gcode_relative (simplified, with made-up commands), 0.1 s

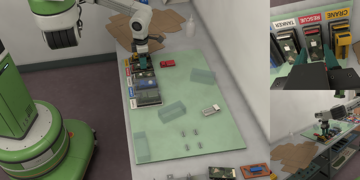R 525 286 60, 0 0 -100, -37 93 0, 46. Base. Camera 802 -723 935, -22 67 -71, 97 23 -8

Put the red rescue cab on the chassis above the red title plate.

G91 G1 X1.2 Y0.9 Z12.1 A0.0 B0.0 C2.4 S45.6
